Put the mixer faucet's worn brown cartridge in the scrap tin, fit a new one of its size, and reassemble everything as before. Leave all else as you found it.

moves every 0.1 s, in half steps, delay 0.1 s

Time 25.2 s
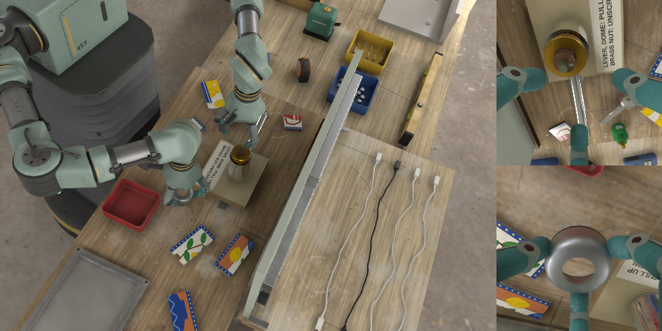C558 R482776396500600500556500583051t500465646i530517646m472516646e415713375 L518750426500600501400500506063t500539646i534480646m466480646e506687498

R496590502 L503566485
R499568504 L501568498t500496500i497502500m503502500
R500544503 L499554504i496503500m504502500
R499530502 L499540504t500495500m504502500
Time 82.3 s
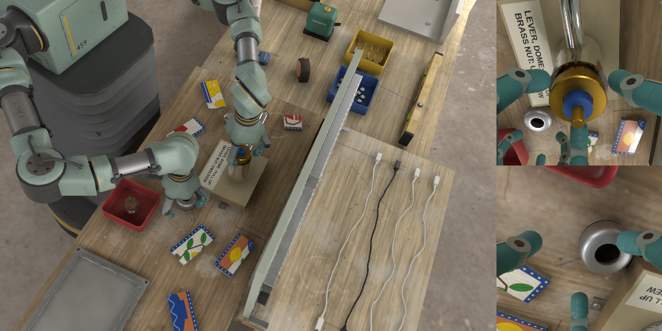C558 R481785395500600500556500583071t500457647i538522646m462522646e414719375 L519764422500600500600500510056t500536646i531482646m469482646e506701492

L498498503500358500500e499518494
L498496503500358500500t500496500i497502500m503502500
L499496504500358500500i496502500
L499498504500362500500t500496500i496502500m503502500
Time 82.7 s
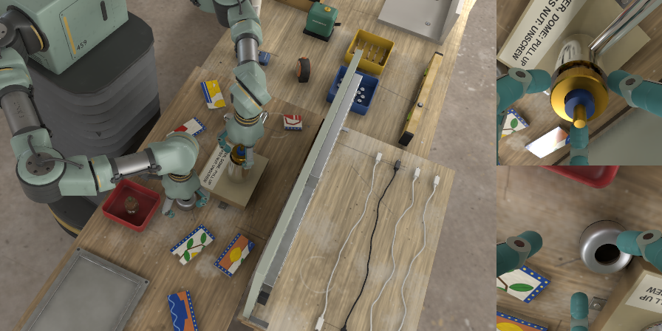C558 R481785395500600500556500583071t500457647i538522646m462522646e414719375 L518764422500600500561500579053t500534646i530483646m470483646e507703492

L499498504500382500500t500496500i496502500m503502500
L499498504500408500500t500501500i500499500m503502500
L499496504500444500500t500501500i501499500m503502500
L498498503500472500500m501500500
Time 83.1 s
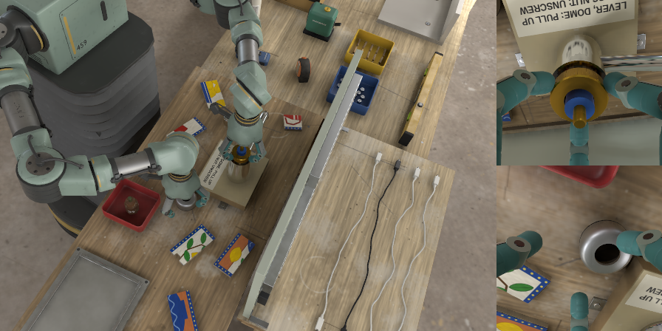C558 R481785395500600500556500583071t500457647i538522646m462522646e414719375 L519764422500600500500500600048t500532647i528484647m473484646e507704492

L498498503t500490497i487508496m511506496
Lt500480493i475515489m522513490
Lt500473489i468519482m531518482
Li469518482
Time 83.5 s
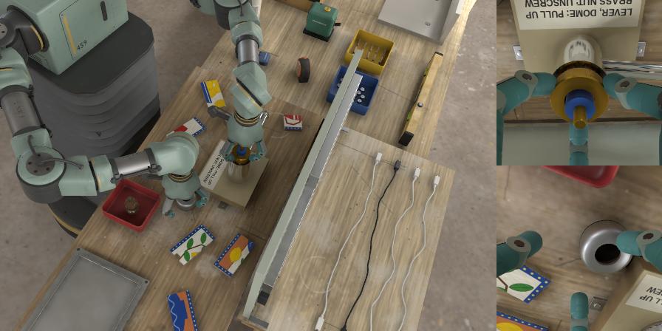C558 R481786395500600500556500583071t500457647i538522646m462522646e414719375 L518764422500600500492500600043t500530646i526485646m475485646e507705492

hold
Lm529518483
L498496503
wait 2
R503494517500508500500 L498496503498522499500
R507492530500516500500 L498496503498548499500
R510502544500526500500 L498496503500588500500
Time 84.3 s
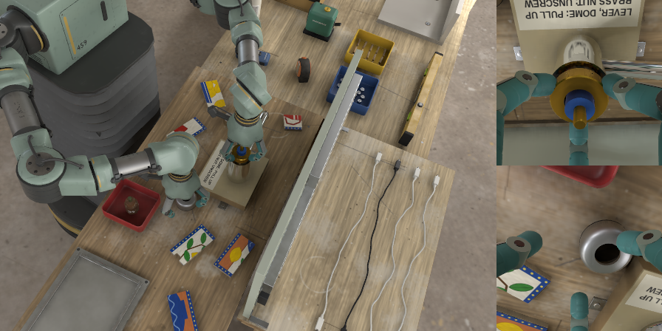C558 R481785396500600500557500582071t500457647i538522646m462522646e414719375 L518764422500600500494500600043t500530646i525485646m475485646e507705492

R511518545498530499500 L498496503500614500500
R507536535 L498496503500632500500
R503544520500512500500t500504500i497498500m503498500 L498496503500640500500
R500542507t500505500i496498500m504497500 L499496504500642500500
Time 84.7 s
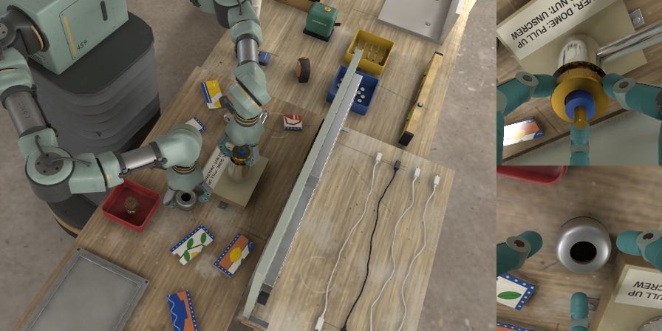C558 R483788402500600500569500573071t500457647i538522646m462522646e418722377 L518764422500600500550500587043t500530646i525484646m474486646e507703492

R499532502t500505500i496498500 L498496503500642500500i471519483m531516483
Rt500506500i496498500m504498500 L498496503500642500500
Rt500505500i496498500m504498500 L498496503499642502500
Rt500506500i496498500m504498500 L498496503500642500500
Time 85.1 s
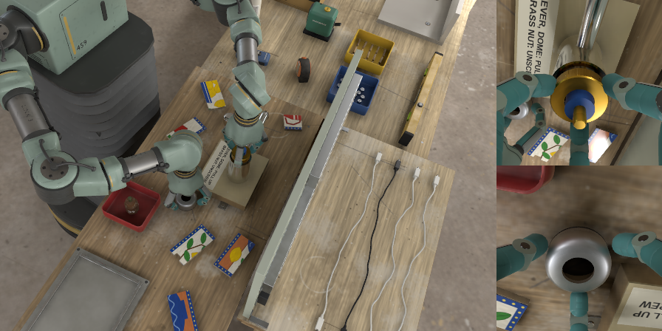C558 R483794403500600500570500572061t500463647i534520646m466519646e418727377 L518764422500600501597500523043t500530646i525485646m475486646e506701492

R498498503t500506500i496497500m504498500 L498496503499642502500
Rt500501500i499499500m501499500 L498496503500642500500
Rt500510496i487492496m513492496 L498496503500642500500
Rt500520492i475485489m525485489 L498496503500642500500
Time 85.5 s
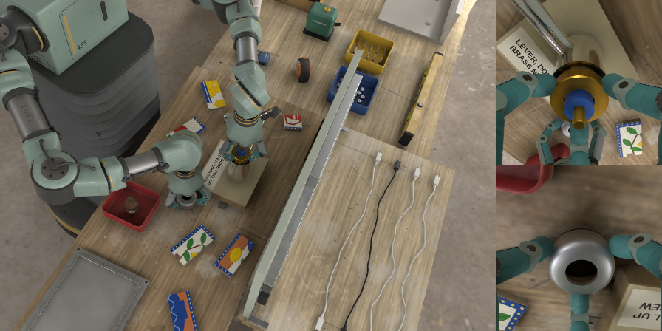C558 R483794403500600500570500572055t500466647i532519647m468519647e418727377 L518764422500600500583500445043t500530646i525485646m475485646e506700492

Rt500527488i468481483m533481483 L498496503500642500500
Rm531481484 L498496503500640500500
R499494502 L498496503500640500500
R499478502 L498496503499642502500
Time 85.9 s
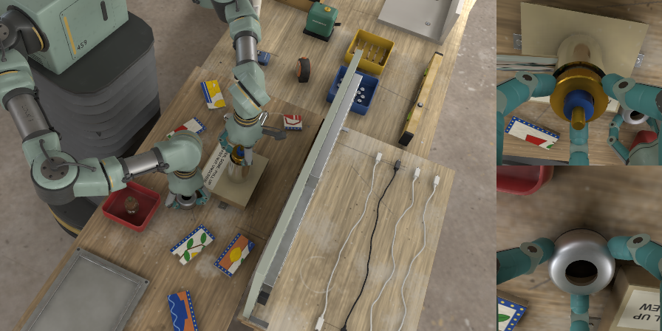C558 R483795403500600500570500572051t500468646i530518646m470518646e418727377 L518764422500600501516500401043t500529646i525484646m475485646e505698492

R497458498 L498496503500642500500
R487430478 L498496503500642500500
R475410459 L498496503500642500500
R469390447 L498496503500642500500
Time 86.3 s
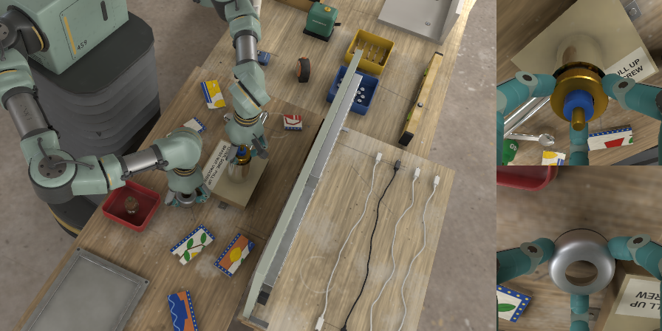C558 R483789402500600500570500572051t500468646i530518646m470518646e417724377 L518764422500600500439500421043t500529646i525484646m475485646e505697492

R472378454 L498496503500642500500
R481368469 L498496503500642500500
R489364485 L498496503500638500500t500482492i477515488m524513488
R497374498 L498496503500618500500t500494498i492506497m509505497
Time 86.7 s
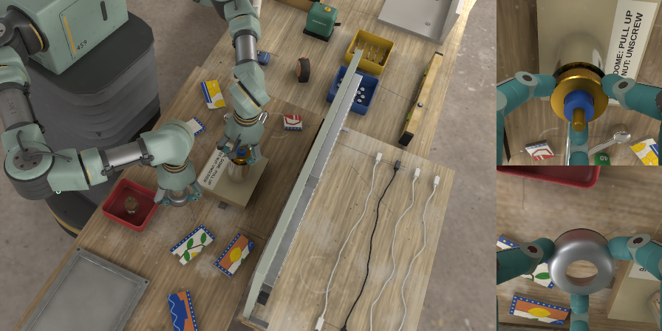C558 R478771394500600500570500572051t500468646i530518646m470518646e411711373 L518764422500600500400500490043t500529646i525484646m475485646e505697492

R498390503 L498496503500590500500t500501500i501500500m500499500
R499418504 L498496503500534500500t500502500i502499500m499499500
R498444503 L498496503500480500500t500503500i503499500m498498500
R498470503 L499498504500424500500t500504500i503498500m498498500
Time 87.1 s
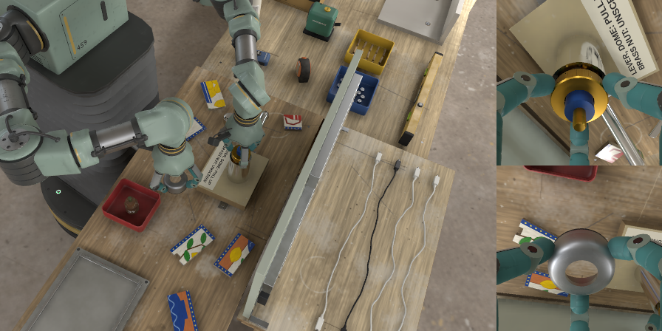C558 R478752393500600500570500572051t500468646i530518646m470518646e410699375 L518764422500600500411500545047t500531646i526483646m472484646e504696491

R499486502 L499498504500388500500t500503500m498499500e501516496
L499500504500366500500t500501500
L499498504500360500500i502500500m499500500
L499498504498358499500t500501500m499500500
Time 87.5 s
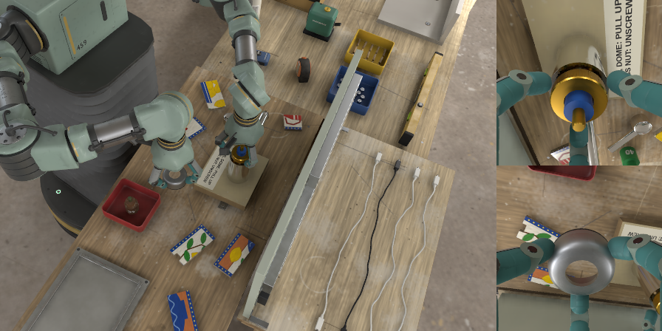C558 R478748393500600500570500572051t500468646i530518646m470518646e410697375 L518764422500600500400500494053t500535646i529481646m470482647e505697491

L498496506498358499500
L496498505498358499500i501500500m499499500
L499498504500358500500
L498498503500360500500
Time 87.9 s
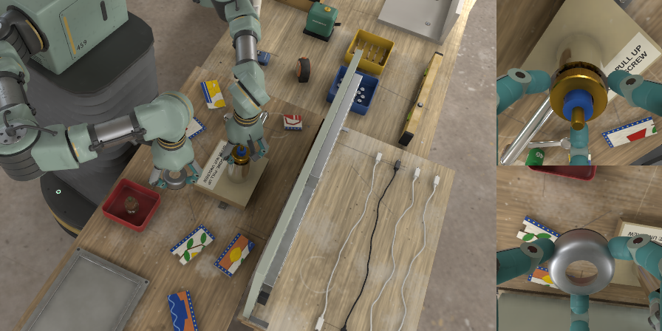C558 R478748393500600500570500572051t500468646i530518646m470518646e410697375 L518764422500600500437500423055t500536646i531482646m469482647e505698492

L498498503500360500500
L498498503500360500500
L499498504500358500500t500501500
Rt500525490m531482484 L499496504500358500500
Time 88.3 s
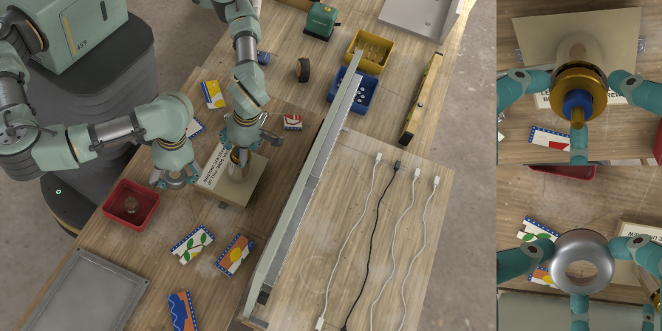C558 R478748393500600500570500572051t500468646i530518646m470518646e410697375 L518764422500600501513501401056t500536646i531482647m469482647e505699492

L499496504498358499500
L498496503498358499500
L498498503500358500500
L498498503500358500500
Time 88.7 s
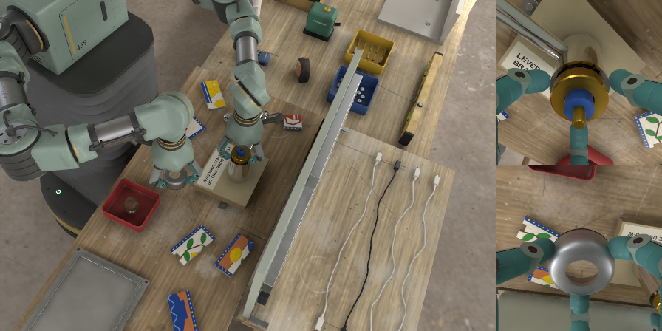C558 R478748393500600500570500572051t500468646i530518646m470518646e410697375 L518764422500600500581500442057t500537646i531482647m469482647e506700492

L499498504500358500500e500522493
L499498504500360500500
L499498504500360500500
L499498504500358500500
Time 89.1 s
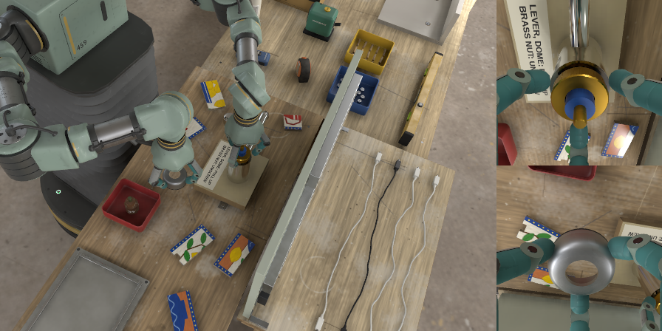C558 R478748393500600500570500572051t500468646i530518646m470518646e410697375 L518764422500600500598500520057t500537646i531482647m469482647e506702492

R499496504 L498498503500358500500t500497500i497502500m503502500
L498498503500358500500t500496500i496503500m504503500
L498498503500362500500t500496500m504503500
L499496504498382499500t500496500i496503500m504503500
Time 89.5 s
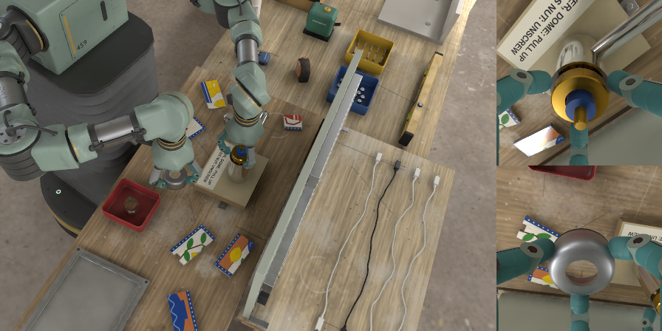C558 R478748393500600500570500572051t500468646i530518646m470518646e410697375 L518764422500600500552500585052t500534646i529483646m471483647e507704492

L499496504500408500500t500499500i496502500m504502500
L498496506500444500500t500501500i496502500m500500499
Lt500495499i493503498m507504498
L499498504t500485495i481510491m519512491
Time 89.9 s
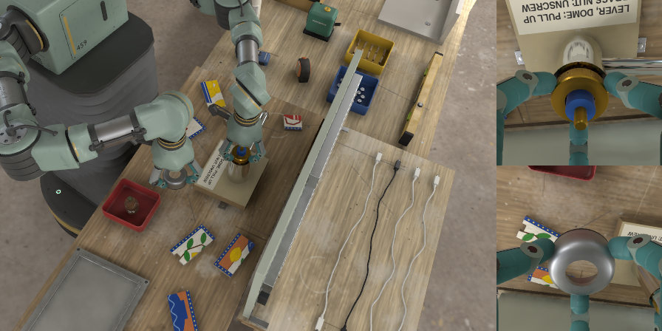C558 R478748393500600500570500572051t500468646i530518646m470518646e410697375 L518764422500600500496500600047t500533646i527485647m473484647e507705492

Lt500476490i471516483m530518483
Lt500475489i469517481m532519481
L499496504498504499500m531519482
L499496504498522499500
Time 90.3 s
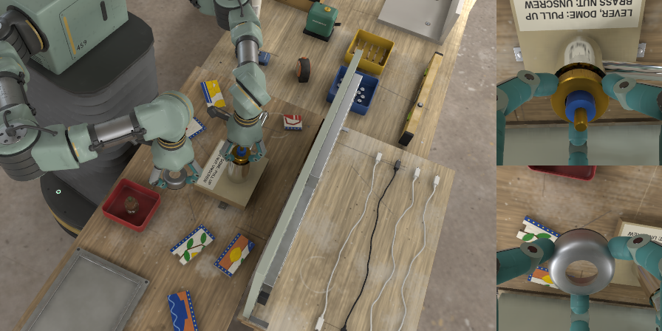C558 R478748393500600500570500572051t500468646i530518646m470518646e410697375 L518764422500600500492500600042t500530646i525487646m475484646e507705492

L499496504498546499500t500477490
L499496504500582500500i470517482
L499496504500612500500
L499496504500630500500
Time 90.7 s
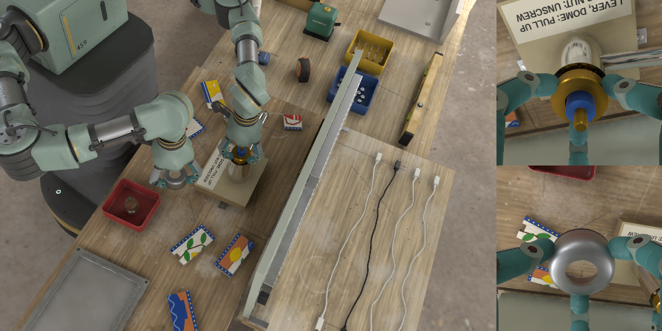C558 R478748393500600500570500572051t500468646i530518646m470518646e410697375 L518764422500600500522500598042t500530645i525486646m475484646e507705493

L499496504500638500500
L500496503500638500500
L499496502500638500500
L499496502500638500500
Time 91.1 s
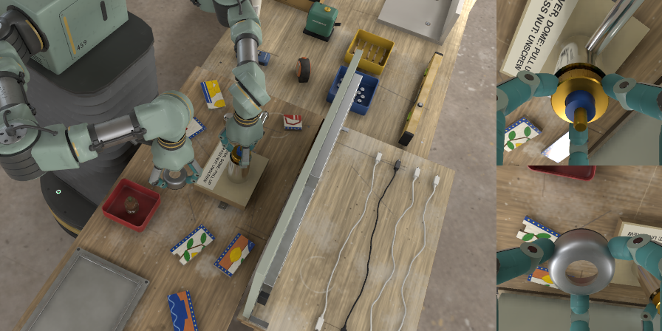C558 R478748393500600500570500572051t500468646i530518646m470518646e410697375 L518764422500600501585500553042t500530646i525486646m475484646e507703492

L499496502500640500500
L499496502500640500500
L499496502499640502500
L498496503499640502500
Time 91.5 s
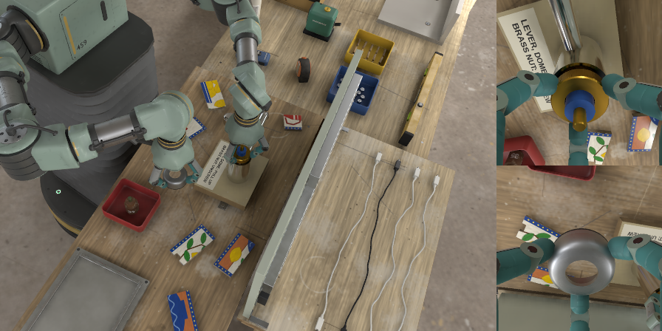C558 R478748393500600500570500572051t500468646i530518646m470518646e410697375 L518765422500600501597500476042t500530645i525486646m475484646e506701492

L498496503500640500500
L496496502500638500500
L496496502500634500500
L496496502499616502500
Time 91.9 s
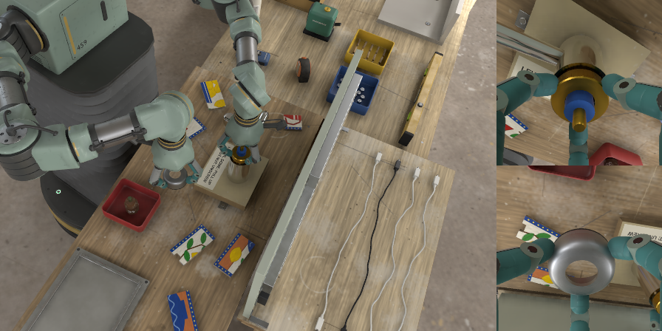C558 R478748393500600500570500572051t500468646i530518646m470518646e410697375 L518765422500600501550500414042t500530645i525486646m475484646e506699492

L496496502499596502500
L496496502500578500500
L496496502500570500500
L496496502500566500500
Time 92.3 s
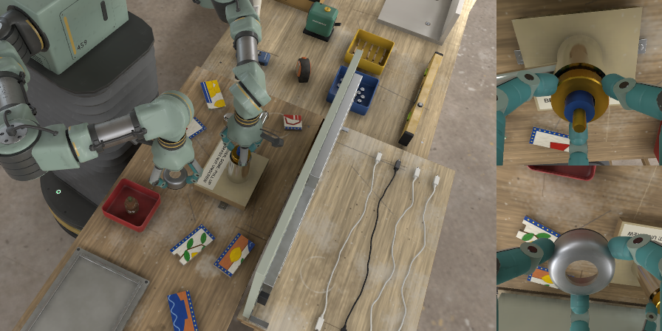C558 R478748393500600500570500572051t500468646i530518646m470518646e410697375 L519765422500600500497500400042t500530645i525486646m475484646e505699492

L496496502500566500500i469516482m531518482
L496496502500566500500
L495496504500566500500
L496496505500566500500
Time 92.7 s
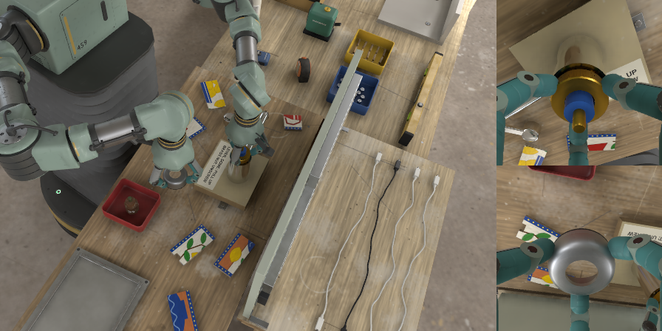C558 R478748393500600500570500572051t500468646i530518646m470518646e410697375 L519765422500600500460500409042t500529645i525486646m475484646e505698492

L496496505500566500500
L496496505500566500500
Rt500524490i469480483 L496496505500564500500m532516482
L496496505500552500500i471519483m533515482
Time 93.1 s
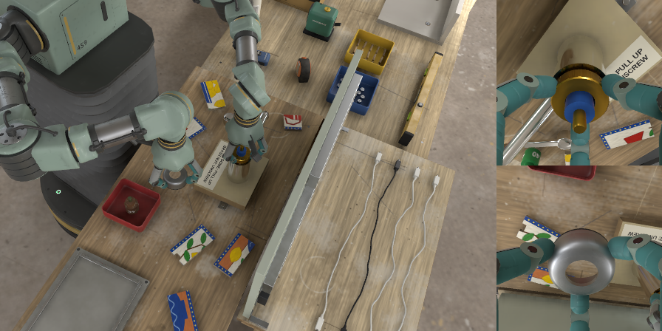C558 R478748393500600500570500572051t500468646i530518646m470518646e410697375 L519765422500600500429500430042t500529645i523484646m473486646e505698492

L498496503500498500500
Li473522483m535512482
hold
L499496504
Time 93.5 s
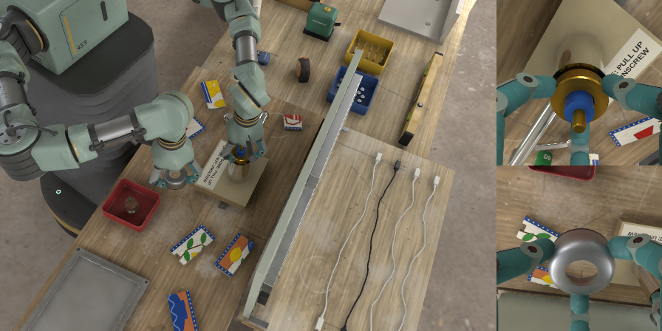C558 R478748393500600500570500572051t500468646i530518646m471518646e410697375 L518765422500600500425500433042t500529645i524484646m474486646e505697492

hold
Lt500479492i474518485m529514485
Lt500490497i487509495m515506495
Lt500501500i500500501m500500501
L499496504499500502500t500502500i501499500m499499500
Lt500502500i502499500m498498500
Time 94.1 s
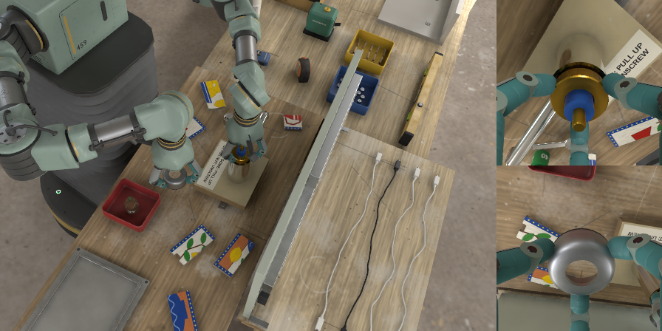C558 R478748393500600500570500572051t500468646i530518646m471518646e410697375 L518764422500600500426500433045t500531646i526484647m473485647e505697492

L499484504t500503499i503499499m498498499
L498466503t500508500i508496499m494496499
L498440503i507497500m494497500
L496422505t500504501
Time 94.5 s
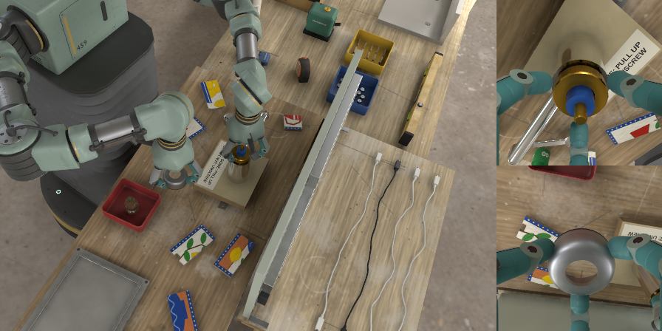C558 R478748393500600500570500572051t500468646i530518646m471518646e410697375 L519762422500600500426500433056t500537646i531481646m469482646e505696492

L495424521500504500500
L492440544500510500500m499499500
L489462579500520500500
L486478607500526500500t500499500i499501500m501501500
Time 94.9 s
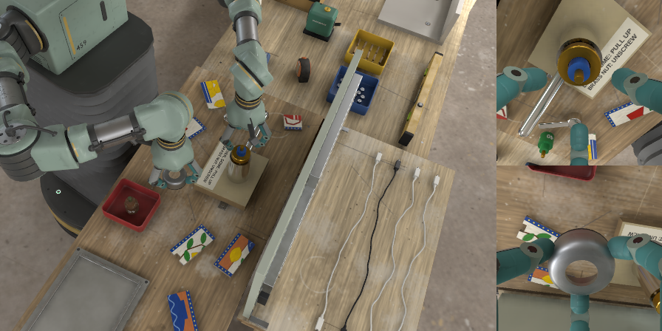C558 R478748393500600500570500572051t500468646i530518646m471518646e410697375 L518750426500600500424500435062t500539646i534480647m466480646e504689494

R509494512 L482488629500532500500t500495500i496503500m504502500
R520490520 L481494637500534500500
R544490535 L480510639502534501500t500496500i496502500m504502500
R565490550 L480526635502534501500t500496499i494503498m506504498
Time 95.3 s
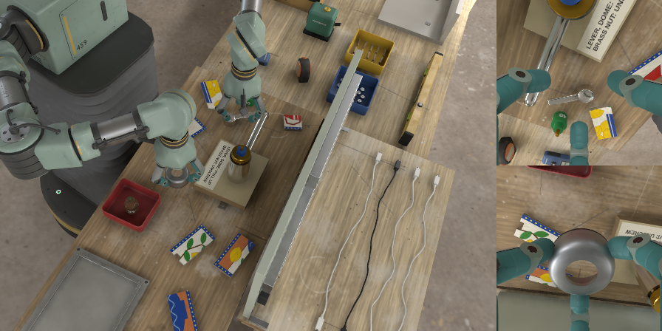C558 R480747395500600500570500572051t500468646i530518646m471518646e411697376 L515748446501600499413500450054t500535646i531483647m469482646e513683514

R584494564 L483556621502534501500t500500501i499500500m500500501
R595494573 L486580604500534500500t500494499i492504498m507504498
R600496576 L489604579502534501500t500500501i501499501m499499501
R603498576 L490616557502534501500t500501500
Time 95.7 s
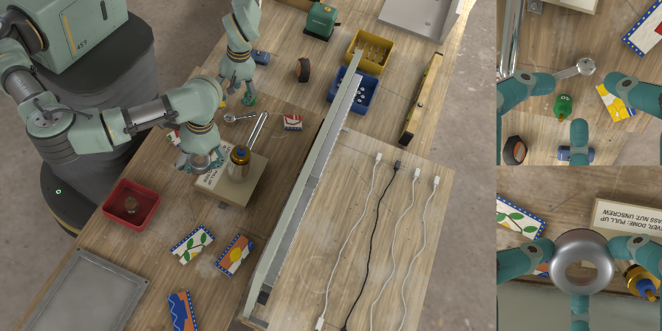C558 R494747405499600500570500572051t500468646i530518646m471518646e424696384 L513758466501600499405500468044t500531646i525485645m474485646e519686534

R600500573 L493614537502530501500
R597504571 L495604521500526500500
R581508562 L496580509500520500500
R565516553 L495556504500514500500
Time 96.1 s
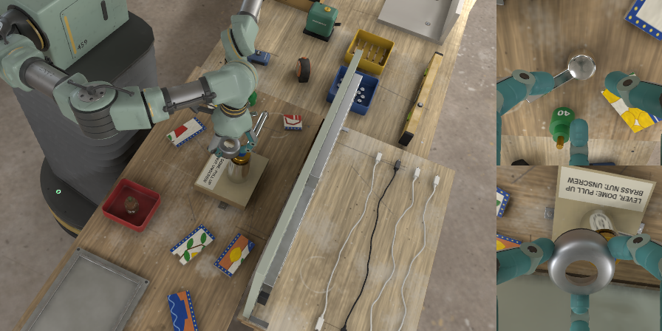C558 R511747417499600500570500572051t500468646i530518646m471518646e441695399 L512777472500600500401500485050t500533647i528483647m472483647e523696539

R540532534 L496530502500510500500
R520548517
R502552504
R496542499
